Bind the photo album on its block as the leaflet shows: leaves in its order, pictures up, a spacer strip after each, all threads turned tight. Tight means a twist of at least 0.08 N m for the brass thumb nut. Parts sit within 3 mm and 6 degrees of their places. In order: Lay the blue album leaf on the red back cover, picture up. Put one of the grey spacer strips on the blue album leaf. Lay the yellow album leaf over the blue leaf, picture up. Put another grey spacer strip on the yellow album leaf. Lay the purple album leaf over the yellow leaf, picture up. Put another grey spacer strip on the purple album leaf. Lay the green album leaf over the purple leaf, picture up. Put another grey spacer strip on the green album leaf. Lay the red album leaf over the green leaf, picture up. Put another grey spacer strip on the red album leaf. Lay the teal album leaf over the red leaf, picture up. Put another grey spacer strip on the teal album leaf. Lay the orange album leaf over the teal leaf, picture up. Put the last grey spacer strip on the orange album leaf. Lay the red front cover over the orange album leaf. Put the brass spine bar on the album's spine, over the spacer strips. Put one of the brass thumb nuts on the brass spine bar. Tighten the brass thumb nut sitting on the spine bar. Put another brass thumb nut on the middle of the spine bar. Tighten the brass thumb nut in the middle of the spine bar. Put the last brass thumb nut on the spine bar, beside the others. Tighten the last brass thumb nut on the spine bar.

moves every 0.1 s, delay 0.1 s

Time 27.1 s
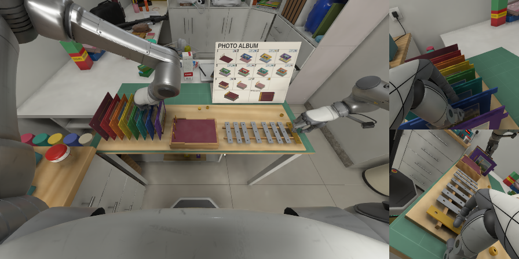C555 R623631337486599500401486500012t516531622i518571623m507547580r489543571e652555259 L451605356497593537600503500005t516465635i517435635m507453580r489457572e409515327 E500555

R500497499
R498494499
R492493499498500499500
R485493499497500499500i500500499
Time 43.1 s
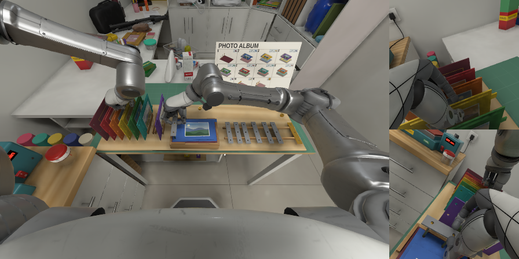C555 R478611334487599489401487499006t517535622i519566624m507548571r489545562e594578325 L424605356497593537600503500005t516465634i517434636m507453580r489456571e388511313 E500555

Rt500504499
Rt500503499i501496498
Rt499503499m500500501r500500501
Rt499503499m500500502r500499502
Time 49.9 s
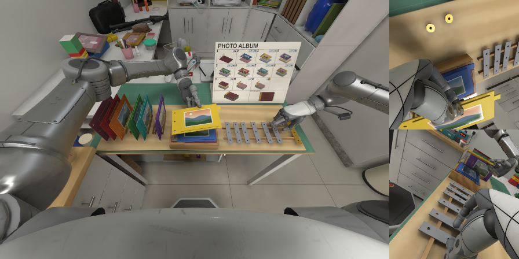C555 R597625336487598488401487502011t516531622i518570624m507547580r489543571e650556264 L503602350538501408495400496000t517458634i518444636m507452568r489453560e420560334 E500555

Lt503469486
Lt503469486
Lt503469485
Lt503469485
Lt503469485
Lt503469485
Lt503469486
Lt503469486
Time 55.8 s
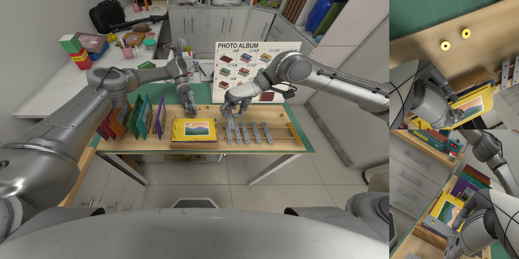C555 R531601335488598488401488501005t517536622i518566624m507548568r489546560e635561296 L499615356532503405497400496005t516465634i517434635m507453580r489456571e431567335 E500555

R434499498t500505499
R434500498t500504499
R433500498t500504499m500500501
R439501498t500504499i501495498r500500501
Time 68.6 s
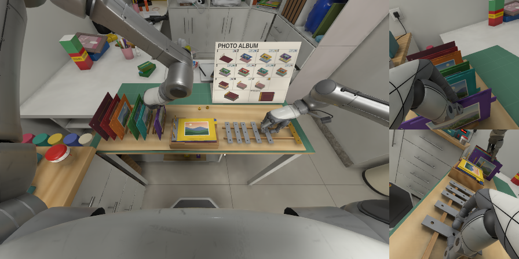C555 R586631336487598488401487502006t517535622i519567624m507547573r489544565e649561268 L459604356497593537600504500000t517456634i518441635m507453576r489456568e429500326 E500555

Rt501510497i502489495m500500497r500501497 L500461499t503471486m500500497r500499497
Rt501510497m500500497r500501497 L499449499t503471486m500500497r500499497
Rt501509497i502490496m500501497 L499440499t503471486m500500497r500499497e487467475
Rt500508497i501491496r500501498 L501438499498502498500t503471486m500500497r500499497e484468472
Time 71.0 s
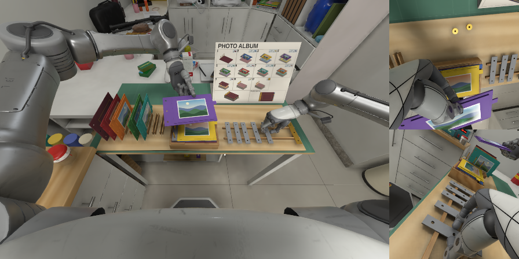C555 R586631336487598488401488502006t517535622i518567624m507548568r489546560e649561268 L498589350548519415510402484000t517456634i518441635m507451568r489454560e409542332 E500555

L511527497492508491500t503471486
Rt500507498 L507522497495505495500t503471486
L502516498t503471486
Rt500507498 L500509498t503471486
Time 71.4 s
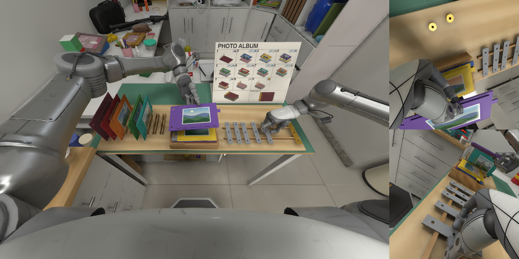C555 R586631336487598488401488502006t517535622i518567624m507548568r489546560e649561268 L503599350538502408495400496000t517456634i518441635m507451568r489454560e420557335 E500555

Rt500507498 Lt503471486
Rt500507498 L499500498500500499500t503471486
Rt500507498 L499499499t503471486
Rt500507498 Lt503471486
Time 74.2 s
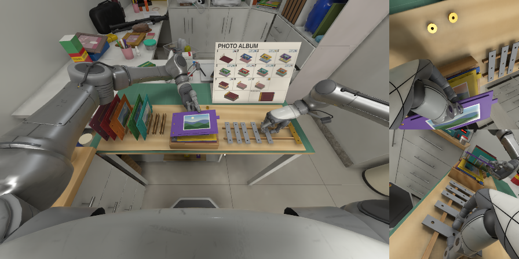C555 R586631336487598488401487502006t517535622i518567624m507548568r489546560e649561268 L503608349538500407495400498000t517456634i518441635m507451568r489454560e422563334 E500555

Rt500507498 L499510498t503471486e504505499
Rt500507498 L499514498t503471486
Rt500507498 L499515499t503471486
Rt500507498 L499514499t503471486
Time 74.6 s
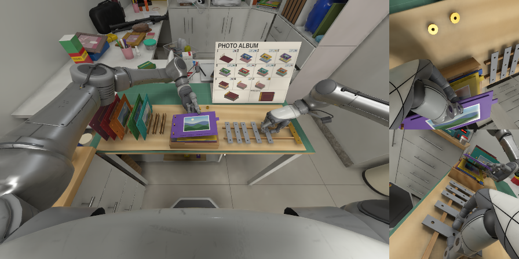C555 R586631336487598488401488502006t517535622i518567624m507548568r489546560e649561268 L503611349538499407495400499000t517456634i518441635m507451568r489454560e422564334 E500555

Rt500507498 L499509499t503471486
Rt500507498 Lt503471486
Rt500507498 Lt503471486
Rt500507498 Lt503471486
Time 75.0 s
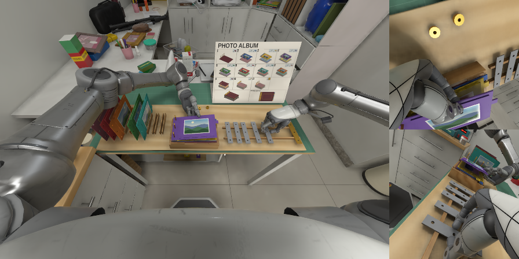C555 R586631336487598488401487502006t517535622i518567624m507548568r489546560e649561268 L503616349538499407495400499000t517456634i518441635m507451568r489454560e424567334 E500555

Rt500507498 Lt503471486
Rt500507498 Lt503472487i505527486
R499496499t500507498 Lt501486495i502514494
R499491499t500507498 Lt500501500i501500500
R499482499t500507498 Li500499500
R499473499t500507498 L499499499i500499500
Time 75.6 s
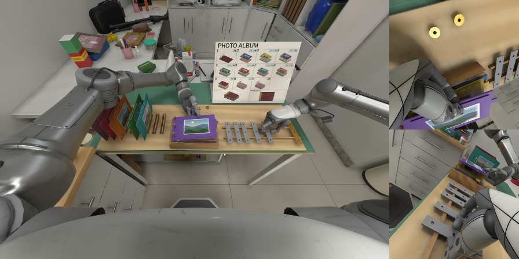C555 R586629336487598488401487502006t517535623i518566624m507548568r489546560e649560268 L503616349538499407495400499000t517458634i518441635m507451568r489454560e423566334 E500555

R496462499t499507498 L498498501t500500499i499499500
R492454499500500501500t499507497i501493497 L496498504i500498500
R480451499t499507497 L493498508t499504500i499494500m500500501r500501501
R465454499t499507497e497487513 L492498511t499505500i499494499m500501505r500502505
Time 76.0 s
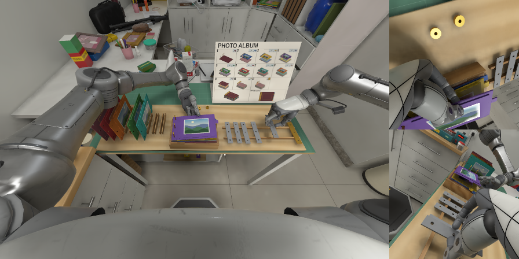C555 R584615336487598488401487502006t517535623i518566623m507548568r489546560e650553267 L502615350538499407495400499000t517459634i518438636m507451568r489454560e424566334 E500555

R450466498t499507497 L491496512500499500500i499494500m500501504r500503507
R440480498500500500500t500508498i502492497 L492495512501499501500i499497500m499501508r500502508
R435492498t500509497i502491496 L494495508i499500500m499500503r500501506
R433497498t500510497 Li500502500m500500502r500500504
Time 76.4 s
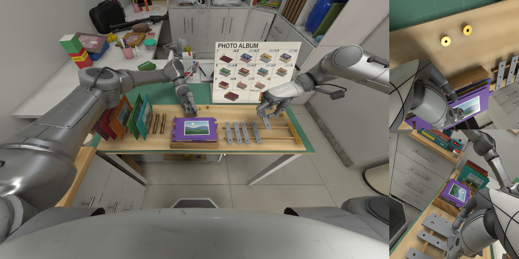C555 R566601336488598488401488502007t517535622i518566623m507548568r489546560e648551274 L499614355539499408495400499005t516464634i517432635m507452572r489457567e426566334 E500555

R432499498501500501500t500509497e478520542 Li500503500m500500502
R432499498t500509497e475518543 Lm500499504
R432499497t500508497i501492497
R432500497t500508497 Lm500500502
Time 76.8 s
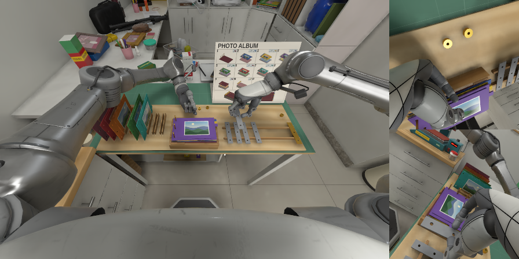C555 R539601335488599488401488501006t517535623i519566624m507548568r489546560e639558290 L499614356539500408496400498004t516464634i517434635m507453576r489457571e426566334 E500555

R432500498502500501500t500508497i501493497 Lm500500502
R432499498t500508498 Lm500501501
R432499498t500507498 Lm500501501
R432500498t500507498 Lm500501501
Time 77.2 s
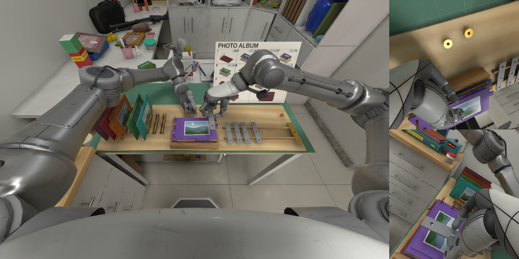C555 R512601335488599489401488501006t517535622i519566624m507548568r489546560e623565309 L499614356539500408496400498004t516464634i517434635m507452579r489457571e426566334 E500555

R437501497t500507498
R445502498t500506498i501494497
R457505498t500506498
R468509498t500506498i500495498r500500501
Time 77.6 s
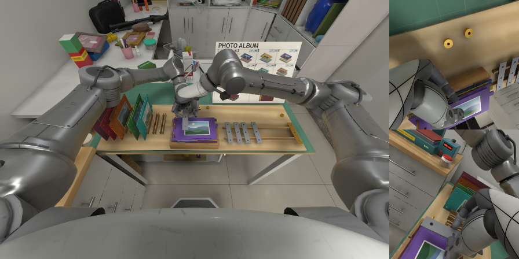C555 R487601334488599489401488501006t517535623i519566624m507548568r489546560e603570323 L499614356539500408496400498004t516464634i517434635m507453580r489457571e427566334 E500555

R480511499t500505498
R489510499502500501500t500506498
R496507499t500506498m500500501
Rt500506498
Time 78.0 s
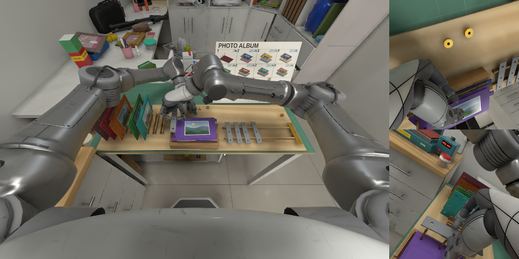C555 R478605334488599490401488501006t517535623i518566624m507548568r489546561e594574326 L499614356539500408496400498004t516464634i517434635m507453580r489457571e427566334 E500555

Rt500505498
hold
hold
Rt500506498
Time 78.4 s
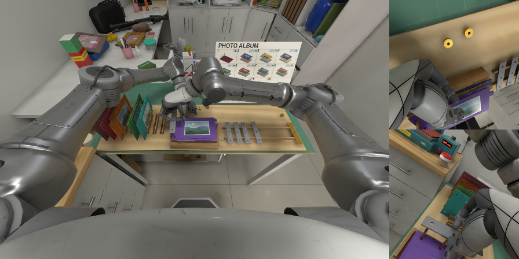C555 R477606334487599491401487501006t517535622i518566624m507548569r489546561e594574326 L499614356539500408496400498004t516464634i517434635m507453580r489457571e426566334 E500555

Rt500506498i501494497
Rt500507498i501493497m500500499 L501499498
R501500500t500507498
Rt500507498
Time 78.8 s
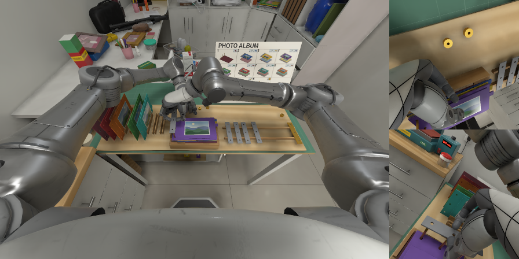C555 R477606334487599491401487501006t517535622i518566624m507548568r489546561e594575326 L499614356539500408496400498004t516464634i517434635m507453580r489457571e427566334 E500555

R500499499t500507498
Rt500507498
Rt500507498
Rt500507498
Rt500506498i501494498
Rt500506498
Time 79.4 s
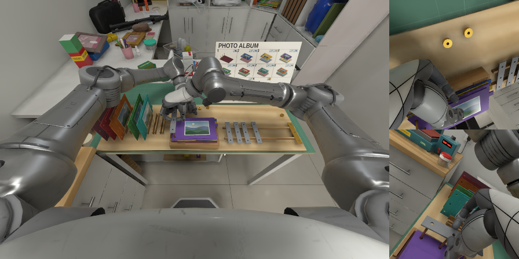C555 R478606334487599491401487501006t517535623i518566624m507548568r489546561e594574326 L499614356539500408496400498004t516464634i517434635m507453580r489457571e427566334 E500555

Rt500506498m500500501
R500500499t500505498
R500502499499500499500t500505498i501495498m500500502r500500501
R500504498497500498500t500505499r500499502
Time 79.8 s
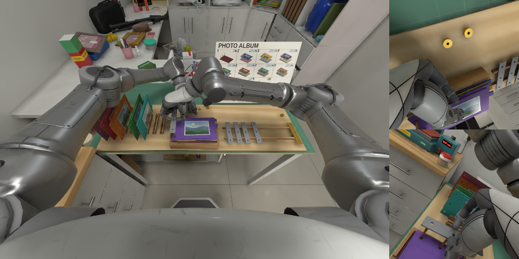C555 R478606334487599491401487501006t517535623i518566624m507548569r489546561e594575326 L499614356539500408496400498004t516464634i517434635m507453580r489457571e427566334 E500555

R500506498496500498500t500504499i501496498m500500502
R500506498496499498500t500505499i501495498
R500507498t500504498i501496498r500500501
R500507498499500499500t499504498m500499501
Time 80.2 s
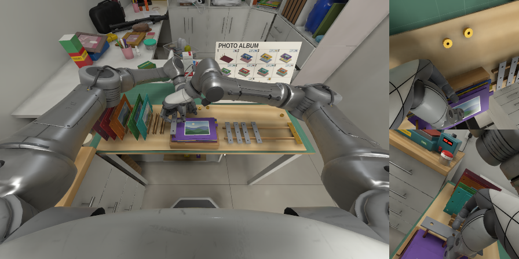C555 R478608334490598486401490501006t517535623i519566624m507548571r489545563e593575326 L499614356539500408496400498004t516464634i517434635m507453580r489457571e427566334 E500555

R500505499t499504498r500500501
R500503499t499505499m500499501
Rt500507498i501494497
Rt500508498i501493497m500501498r500500498
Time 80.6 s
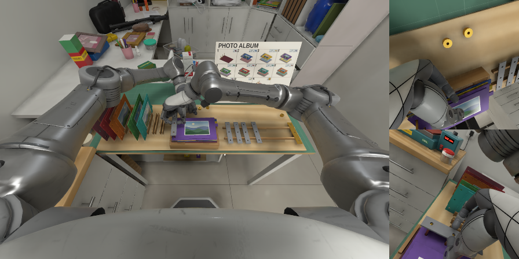C555 R478610334491598485400491501006t517535622i519566624m507547572r489545564e593576326 L499614356539500408496400498004t516464634i517434635m507453580r489457571e427566334 E500555

Rt500507498r500501498
Rt500507498m500501497r500501498
Rt500506498r500501498
Rt500506498i500494498
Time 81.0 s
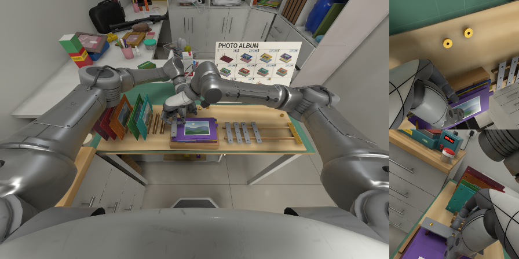C555 R478611333491598485400491501006t517535623i519566624m507548569r489546562e593576326 L499614356539500408496400498004t516464634i517434635m507453580r489457571e427566334 E500555

Rt500506498i500495498
Rt500506498r500500501
Rt500505498m500500501r500499502
R500500499500501500500t500505498m500500502
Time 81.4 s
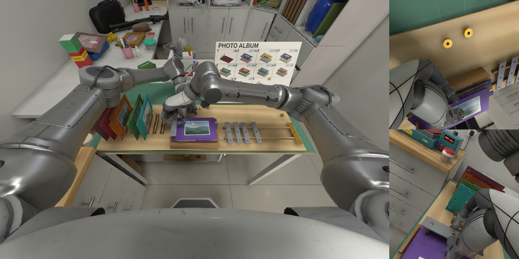C555 R478611333491598485400491501006t517535623i518566624m507548569r489547561e593576326 L499614356539500408496400498004t516464634i517434635m507453580r489457571e427566334 E500555

R500500500500502500500t500504498i501496498r500499502
Rt500505499i501495498
Rt500505499
Rt500507498i501493497r500500499
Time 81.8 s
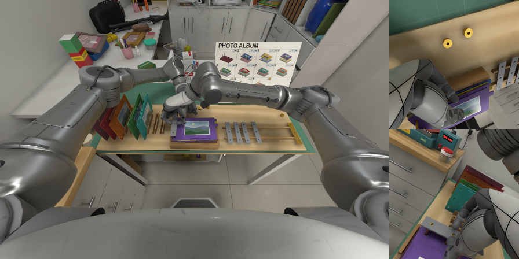C555 R478611334490598485400491503006t517535622i518566624m507548570r489545563e593576326 L499614356539500408496400498004t516464634i517434635m507453580r489457571e427566334 E500555

Rt500507498i501494497m500500499r500501498
Rt500506498
Rt500505498i501495498
Rt500505498r500500501
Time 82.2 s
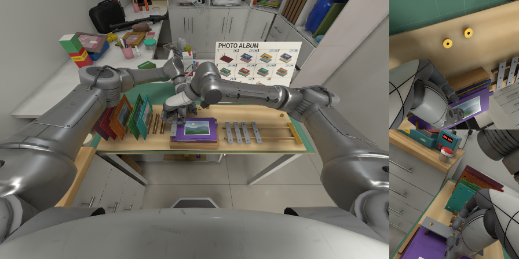C555 R478611334490598485400491503006t517535623i518566624m507548570r489546561e593576326 L499614356539500408496400498004t516464634i517434635m507453580r489457571e427566334 E500555

Rt500505498m500500501r500499501
Rt500505498
Rt500506498
Rt500506498m500500499
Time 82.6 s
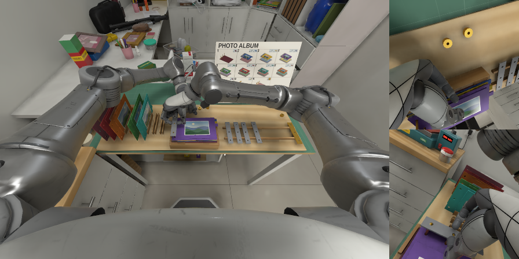C555 R478611334490598485400491503006t517535622i519566624m507548570r489545562e593576326 L499614356539500408496400498004t516464634i517434635m507453580r489457571e427566334 E500555

R500502499499500500500t500506498i501494497r500501499
R500506498498499500500t500506498
R500511498498499500500t500506498m500500499
R500514499t500507498
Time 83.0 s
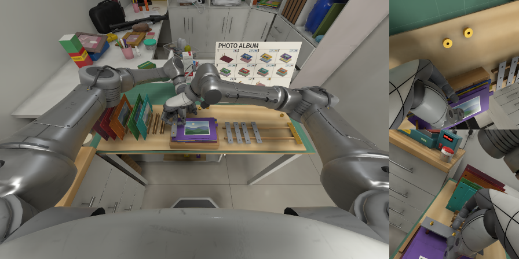C555 R478613334490598483400491502006t517535622i519566624m507548569r489546561e593577326 L499614356539500408496400498004t516464634i517434635m507453580r489457571e427566334 E500555

R500514499t500507498i501493497m500500499r500500499
R500511499t500507498
R500506499t500507498
Rt500507498
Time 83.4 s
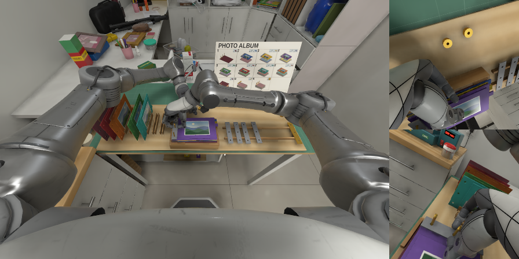C555 R478618334490598482400491502006t517535623i519566624m507548568r489546561e592580324 L499614356539500408496400498004t516464634i517434635m507453580r489457571e427566334 E500555

hold
hold
Rt500503499i500497499
Rt500500499i500499500
Rt500499500i500501500
